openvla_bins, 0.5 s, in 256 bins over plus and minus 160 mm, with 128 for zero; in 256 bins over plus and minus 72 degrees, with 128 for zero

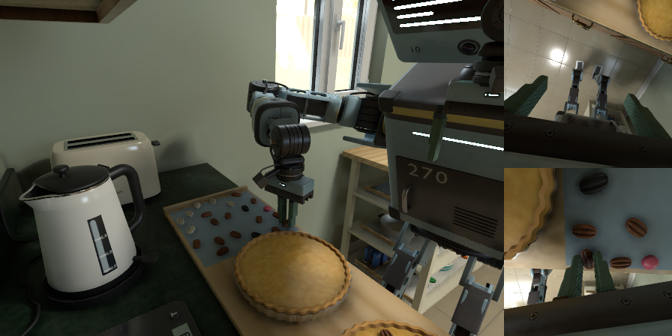R 88 130 706, 1 92 38, -75 -24 62, 17. L 353 -8 446, 1 93 37, -63 -28 72, 110. Base. Camera 413, -1 -93 -37

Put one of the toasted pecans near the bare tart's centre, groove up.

133 115 73 128 144 134 1 128 128 128 128 128 128 255 128 128 128
